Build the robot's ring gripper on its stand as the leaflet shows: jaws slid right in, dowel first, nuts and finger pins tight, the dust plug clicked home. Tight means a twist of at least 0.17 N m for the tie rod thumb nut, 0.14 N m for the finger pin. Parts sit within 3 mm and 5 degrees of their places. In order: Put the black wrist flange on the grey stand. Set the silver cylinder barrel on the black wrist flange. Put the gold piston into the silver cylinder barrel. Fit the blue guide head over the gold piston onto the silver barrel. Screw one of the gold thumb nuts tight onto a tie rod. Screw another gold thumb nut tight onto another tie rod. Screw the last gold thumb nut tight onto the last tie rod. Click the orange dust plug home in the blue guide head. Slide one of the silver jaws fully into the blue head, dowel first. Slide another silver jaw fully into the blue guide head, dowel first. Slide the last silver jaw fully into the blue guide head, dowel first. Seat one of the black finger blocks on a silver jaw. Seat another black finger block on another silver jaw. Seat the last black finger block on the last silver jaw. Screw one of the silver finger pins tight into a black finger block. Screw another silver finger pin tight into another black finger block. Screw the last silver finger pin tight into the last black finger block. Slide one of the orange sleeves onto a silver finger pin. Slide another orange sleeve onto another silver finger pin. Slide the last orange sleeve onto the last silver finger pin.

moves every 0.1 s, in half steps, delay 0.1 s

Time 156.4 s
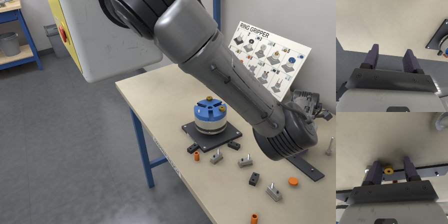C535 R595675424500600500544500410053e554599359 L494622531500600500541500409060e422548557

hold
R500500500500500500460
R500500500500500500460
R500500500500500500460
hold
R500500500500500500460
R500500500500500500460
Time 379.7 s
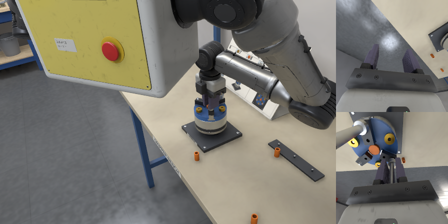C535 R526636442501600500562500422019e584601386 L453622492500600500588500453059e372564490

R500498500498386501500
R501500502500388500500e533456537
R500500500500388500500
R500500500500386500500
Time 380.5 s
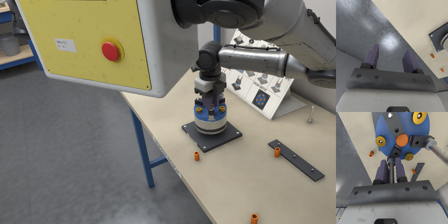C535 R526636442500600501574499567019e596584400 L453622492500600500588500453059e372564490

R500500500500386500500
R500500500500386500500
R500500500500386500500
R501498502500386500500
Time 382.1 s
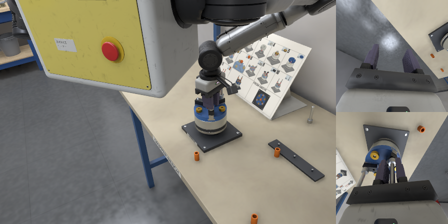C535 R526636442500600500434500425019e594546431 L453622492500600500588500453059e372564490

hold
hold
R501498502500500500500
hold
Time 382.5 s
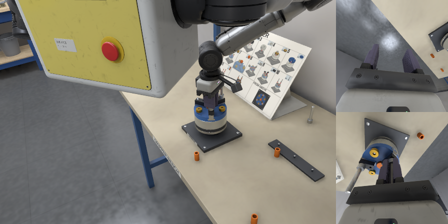C535 R526636442500600500443500418009e594545432 L453622492500600500588500453059e372564490

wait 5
R501498502
hold
hold
R501498502500544500500
R501498502500586500500
R501498502502608499500
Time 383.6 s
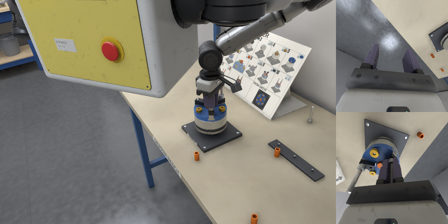C535 R526636442500600499434499425009e594546431 L453622492500600500588500453059e372564490

R501498502502610499500
R501498502500610500500
R501498502500610500500
R501498502502610499500
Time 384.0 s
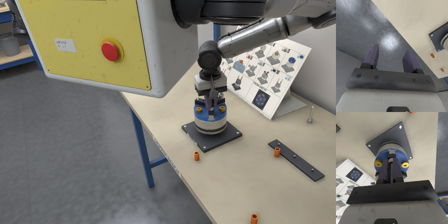C535 R526636442499600500400499493009e598556423 L453622492500600500588500453059e372564490

R501498502502610499500
R502500504500612500500
R502500504500612500500
R502500504502610499500
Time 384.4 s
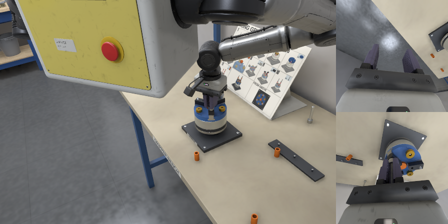C535 R526636442499600500425500566009e599566415 L453622492500600500588500453059e372564490

R501500502502610499500
R501498502502610499500e495538469
R501498502500610500500
R501500502500610500500
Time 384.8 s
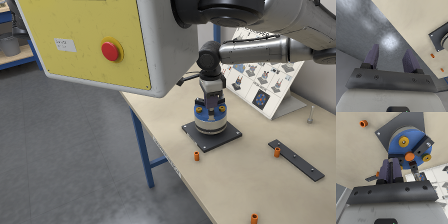C535 R526636442499600500495500600009e599574408 L453622492500600500588500453059e372564490

R501500502500612500500
R501500502502612499500
R501500502502610499500e485536470
R501498502502610499500
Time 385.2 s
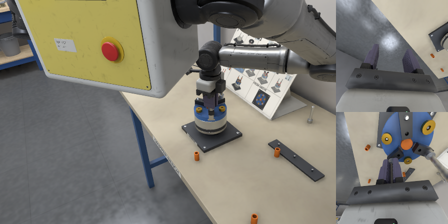C535 R526636442500600500568500573009e596583401 L453622492500600500588500453059e372564490

R501498502500610500500
R501500502500610500500
R501500502502610499500
R501500502502610499500e475538468
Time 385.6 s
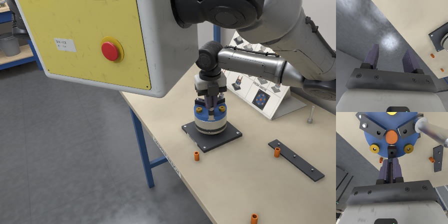C535 R526636442500600500600500503009e592591394 L453622492500600500588500453059e372564490

R501498502502610499500
R501498502502610499500
R501500502502612499500
R501500502502612499500e460538466
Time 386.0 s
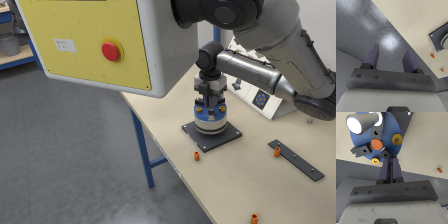C535 R526636442500600500572500431009e585599387 L453622492500600500588500453059e372564490

R501500502502602499510
R501500502500566500500
R501500502500528500500
hold
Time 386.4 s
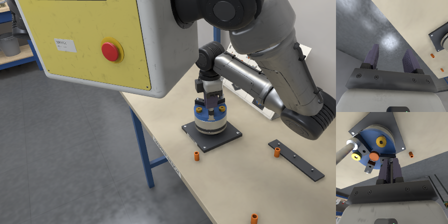C535 R526636442500600500513500401011e577606381 L453622492500600500588500453059e372564490

hold
R499500498
hold
hold
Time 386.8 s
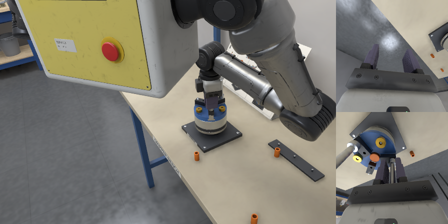C535 R526636442500600500510500400019e577607381 L453622492500600500588500453059e372564490

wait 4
R499500498
hold
hold
hold
R500500500500454500500
R500500500500408500500
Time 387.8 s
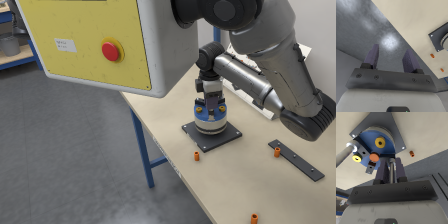C535 R526636442500600500512500401019e577607381 L453622492500600500588500453059e372564490

R503500501500386500500e550456537
R501500502500386500500
R500500500500386500500
R500500500500386500500
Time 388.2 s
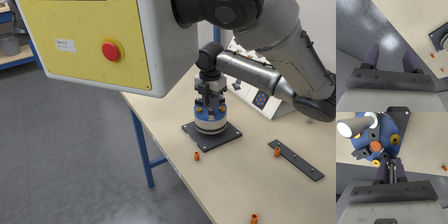C535 R526636442501600500580500440019e586599387 L453622492500600500588500453059e372564490

R500500500498386501500e534456536
R500500500498388501500
R500500500500388500500
R500500500500386500500
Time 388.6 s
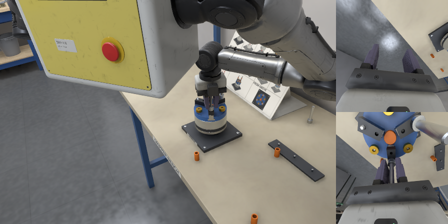C535 R526636442500600500598499517019e592590395 L453622492500600500588500453059e372564490

R500498500500386500500
R501498502500386500500e519454537
R500500500500388500500
R500500500498386501500
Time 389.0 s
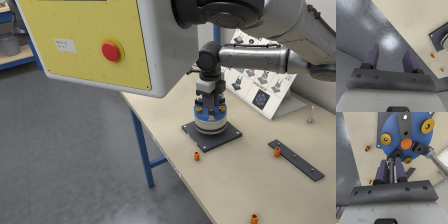C535 R526636442500600501554499584019e597582402 L453622492500600500588500453059e372564490

R500500500498386501500
R500498500500386500500
R500498500500388500500
R498500501500388500500e503452541
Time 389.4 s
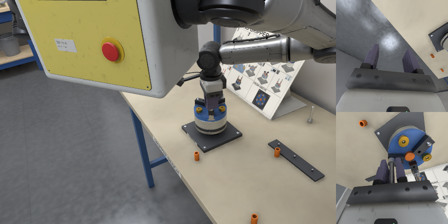C535 R526636442500600500476499597019e599573409 L453622492500600500588500453059e372564490

R500500500500386500500
R500500500500386500500
R500500500500386500500
R500500500500386500500
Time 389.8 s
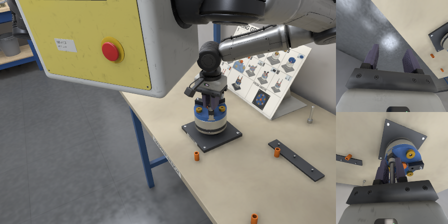C535 R526636442500600500413500549019e599564417 L453622492500600500588500453059e372564490

R500498500500386500500
R500498500500388500500
R500500500500388500500
R500500500500386500500
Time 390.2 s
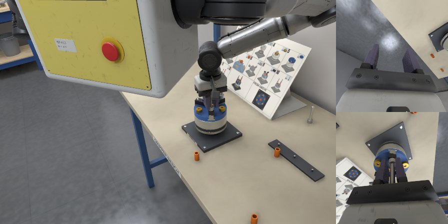C535 R526636442500600500405500470019e597554425 L453622492500600500588500453059e372564490

R500500500500386500500
R500498500500394500481
R500498500500434500500
hold
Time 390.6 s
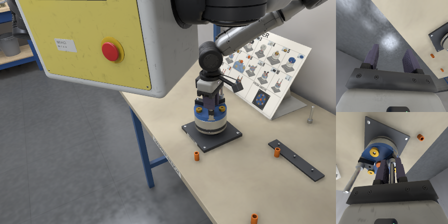C535 R526636442500600500453500412019e593544433 L453622492500600500588500453059e372564490

hold
R500500500499500498500
hold
R501500502500500500500
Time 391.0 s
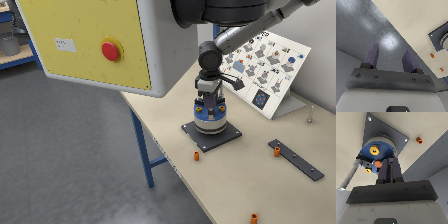C535 R526636442500600500456500410009e592542434 L453622492500600500588500453059e372564490

hold
hold
hold
R500500500500544500500
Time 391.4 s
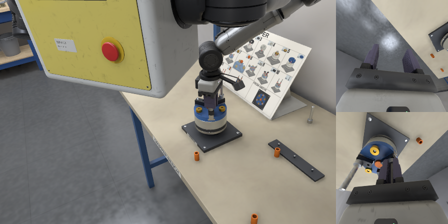C535 R526636442500600500456500410009e592542434 L453622492500600500588500453059e372564490

R500500500500588500500
R500502500500608500500
R501502502500608500500
R501502502500610500500
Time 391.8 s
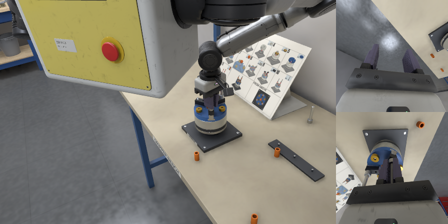C535 R526636442500600500413500450009e595549429 L453622492500600500588500453059e372564490

R501502502500610500500
R501502502500610500500
R501502502500612500500
R501502502500612500500
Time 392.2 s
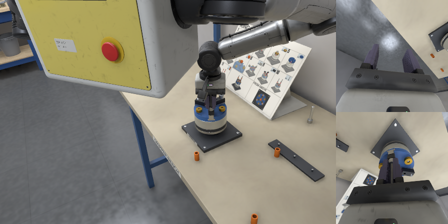C535 R526636442500600500404500526009e598559421 L453622492500600500588500453059e372564490

R501502502500610500500
R501502502500610500500
R501502502500610500500
R501502502500612500500
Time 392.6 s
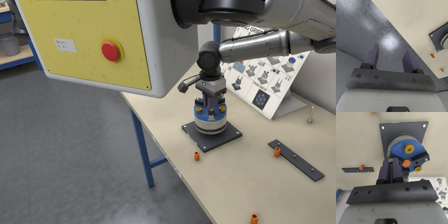C535 R526636442499600500452500588009e599568413 L453622492500600500588500453059e372564490

R501502502500610500500
R503502501500610500500
R503502501502610499500e491536469
R503502501501610497500
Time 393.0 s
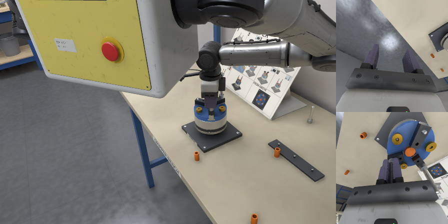C535 R526636442499600500529500596009e598577405 L453622492500600500588500453059e372564490

R503502501499612498500
R503502501500612500500
R502502499500610500500
R502502499502610499500
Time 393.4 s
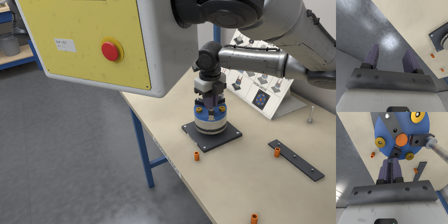C535 R526636442500600500589500546009e595585399 L453622492500600500588500453059e372564490

R502502499500610500500e477538469
R502502499500610500500
R502502499500610500500
R500502500500610500500
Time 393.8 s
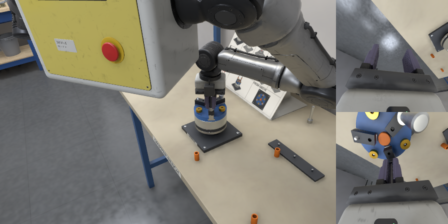C535 R526636442500600500595500469009e590593392 L453622492500600500588500453059e372564490

R500502500500610500500
R500502500500610500500e461538468
R500502500500604500510
R500502500500568500500
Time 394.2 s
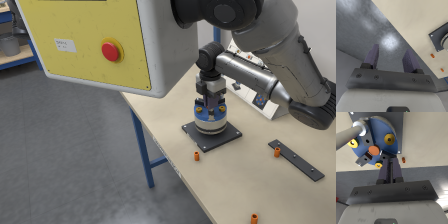C535 R526636442500600500545500411009e583602385 L453622492500600500588500453059e372564490

R500502500502528499500
hold
hold
hold
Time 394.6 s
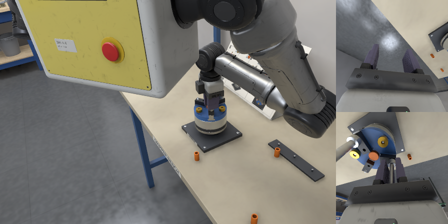C535 R526637442500600500525500403019e579605382 L453622492500600500588500453059e372564490

hold
hold
R500500500500454500500
R500500500500408500500
R503498501499386498500e545454540
